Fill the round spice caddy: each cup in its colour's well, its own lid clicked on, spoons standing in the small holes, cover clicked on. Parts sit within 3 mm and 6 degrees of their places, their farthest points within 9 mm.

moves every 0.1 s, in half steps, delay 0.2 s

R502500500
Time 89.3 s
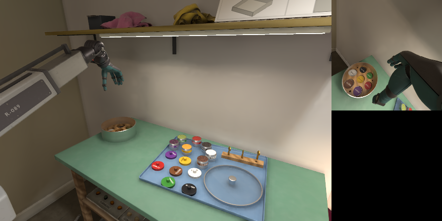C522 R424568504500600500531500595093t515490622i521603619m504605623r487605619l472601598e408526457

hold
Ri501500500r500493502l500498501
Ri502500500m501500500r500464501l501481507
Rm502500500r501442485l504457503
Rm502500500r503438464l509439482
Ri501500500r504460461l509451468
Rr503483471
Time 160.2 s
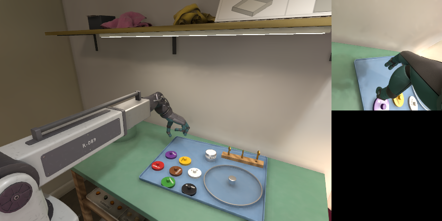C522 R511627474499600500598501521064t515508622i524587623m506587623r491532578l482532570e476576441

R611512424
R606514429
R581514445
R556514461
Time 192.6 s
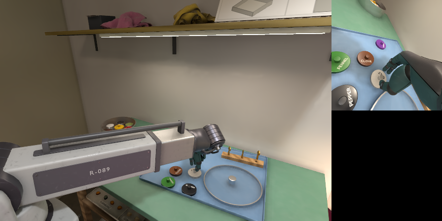C522 R527636420500600500479500598026t515527622i524568623m507569623r492531578l482532570e514583383

R500514500t500503500i500499500m500497500
R500528500t500505500i500498500m500496500
R502530500m500496500
R502522502t500504500i500498500m500496500
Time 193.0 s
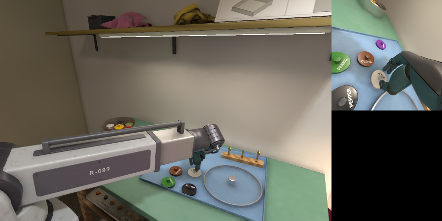C522 R526637420500600500479500598026t515527622i524568623m507568623r492531578l482532570e514584383

R500512502t500504500i500497500m500496500
Rt500504500m500496500
Rt500504500i500497500m500496500
Rt500504500i500497500m500496500
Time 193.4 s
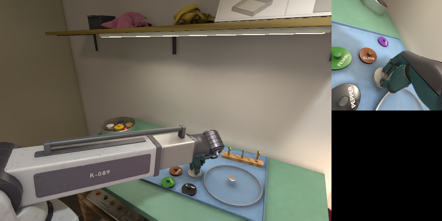C522 R527642420500600500479500598016t515533622i524565623m507563623r492531578l482532570e514588383

Ri500497500m500496500
Rt500499500i500497500m500501500
Ri500497500m500501500
Rt500502499i500501500m500498499
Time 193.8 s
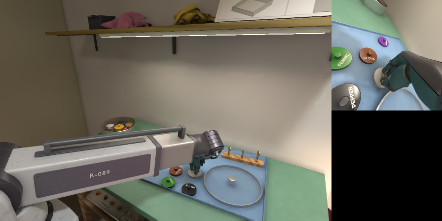C522 R527642420500600500479500598010t515536622i524562623m507560623r492531578l482532570e514588383

Rt500508498i500499500m499495499r500500498l500500499
Rt501511497i499498500m499493498r500499496l501499496
Rt500507497m500495498
Rt500507498m500494498r500499496l502499496
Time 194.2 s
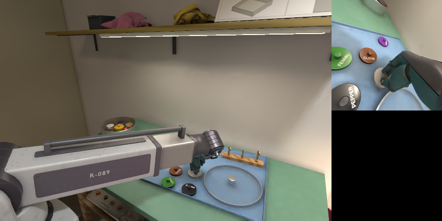C522 R527642420500600500479500598009t515536622i524560622m507560623r492531578l482532570e514588383

Rt500508497i500497499r500499496l502500496
Rt500510496i500496499m499493497r500499496l501500496
Rr500499496l501499496
R500498502r500499496l500499496
